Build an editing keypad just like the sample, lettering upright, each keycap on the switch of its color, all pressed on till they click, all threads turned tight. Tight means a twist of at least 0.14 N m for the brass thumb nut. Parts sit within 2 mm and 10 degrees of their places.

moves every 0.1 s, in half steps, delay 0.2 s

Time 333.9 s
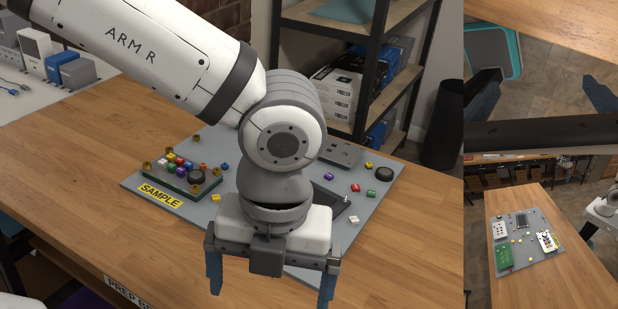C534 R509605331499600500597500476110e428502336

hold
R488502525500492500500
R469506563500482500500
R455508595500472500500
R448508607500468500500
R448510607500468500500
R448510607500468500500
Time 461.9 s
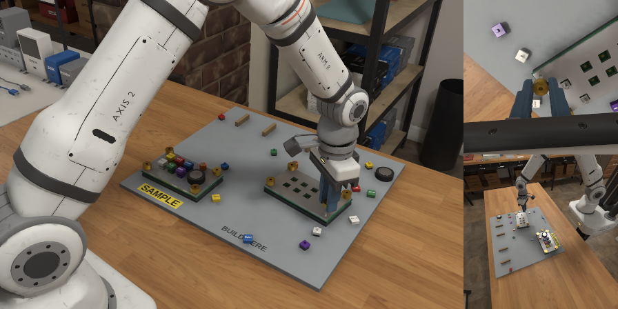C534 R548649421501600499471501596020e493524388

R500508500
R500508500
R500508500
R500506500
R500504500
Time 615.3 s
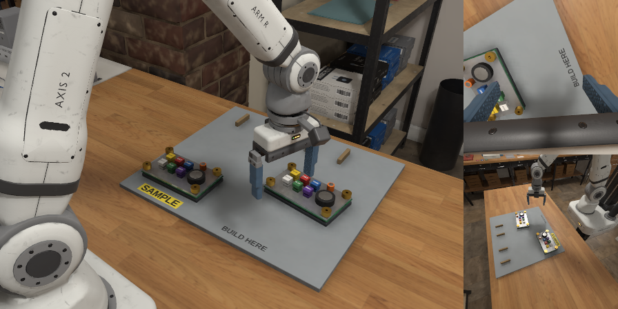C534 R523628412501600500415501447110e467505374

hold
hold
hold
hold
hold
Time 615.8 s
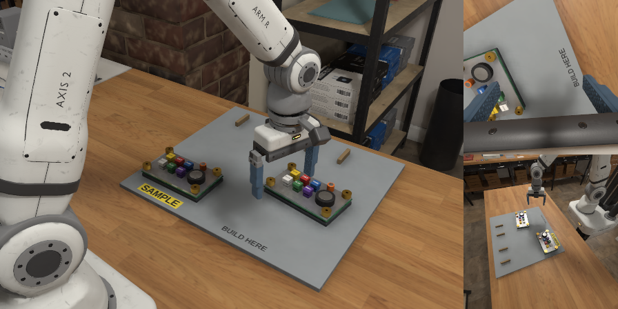C534 R524628412500600500415500447110e467506374

hold
hold
hold
hold
hold
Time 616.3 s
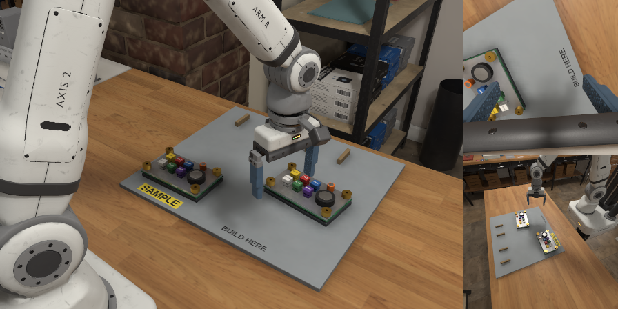C534 R524628412500600500415500447110e467506374

done
